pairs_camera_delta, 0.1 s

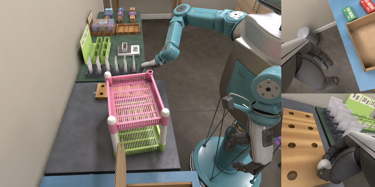R 24 -75 1091, -16 86 48, -79 -40 46, 22, tips 16 28 124, 21 65 125, 4 64 125. L 252 170 526, -24 50 83, -32 -85 42, 28, tips 15 -26 124, 22 -68 125, 4 -69 125. Base. Camera 742, -1 -74 -68

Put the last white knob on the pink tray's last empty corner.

R: position x=+4 y=-25 z=-33 rotation rx=+0.0 ry=-0.4 rz=-0.3 grip=-14 thumb thumb_x=+1 thumb_y=+18 thumb_z=-6 index index_x=-1 index_y=-12 index_z=-4 middle middle_x=+0 middle_y=-7 middle_z=-3 | L: position x=+0 y=+0 z=+0 thumb thumb_x=+0 thumb_y=-1 thumb_z=+0 index index_x=+0 index_y=-1 index_z=+0 middle middle_x=+0 middle_y=+0 middle_z=+0 | base forward=+0 left=+0 turn_left=+0.0
